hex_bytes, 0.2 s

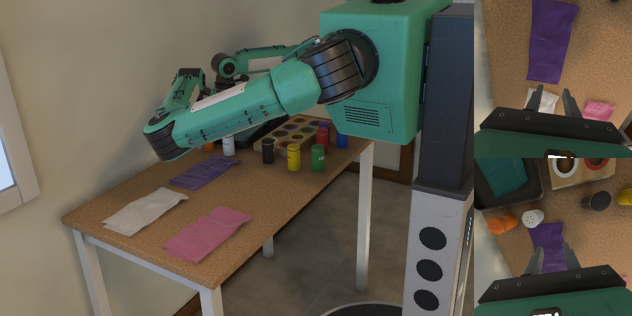R -83 630 1601, -4 100 3, 81 5 -59, 40. L -182 629 1461, -5 100 2, 81 5 -58, 40. Base. Camera 779, -3 43 90, 100 8 0

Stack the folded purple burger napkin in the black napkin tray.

7E68308D17CB8038009C37E58308D17CB8038009C0800800800
